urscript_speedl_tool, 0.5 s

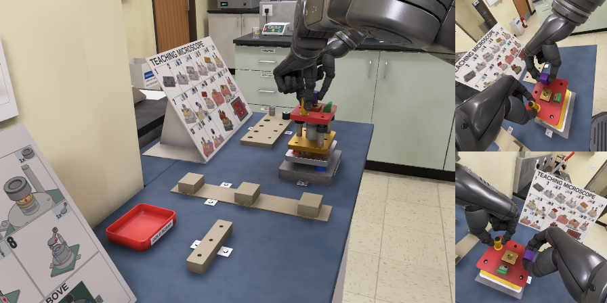R 200 261 946, -13 95 -29, -92 0 40, 18, tips 16 29 124, 24 62 125, 6 62 125, -10 43 57, -21 42 52. L 167 258 872, 18 98 6, 38 -2 -93, 4, tips 10 -31 124, 16 -57 125, 7 -44 64, -10 -43 57, -22 -42 52. Base. Camera 439, -1 40 92, 100 2 0

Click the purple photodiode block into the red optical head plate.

speedl(in_tool([-0.003, 0.001, 0.006, 0.00, 0.00, 0.00]), a=5) # right
rq_move(247) # right
set_thumb([0.002, -0.001, 0.000]) # right
set_index([0.000, 0.000, 0.000]) # right
set_middle([0.000, 0.000, 0.000]) # right
set_ring([0.000, 0.000, 0.000]) # right
set_little([0.000, 0.000, 0.000]) # right
speedl(in_tool([0.001, 0.001, 0.007, 0.00, 0.00, 0.00]), a=5) # left
rq_move(255) # left
set_thumb([0.000, 0.000, 0.000]) # left
set_index([0.000, 0.000, 0.000]) # left
set_middle([0.000, 0.000, 0.000]) # left
set_ring([0.000, 0.000, 0.000]) # left
set_little([0.000, 0.000, 0.000]) # left
set_base([0.000, 0.000, 0.000])
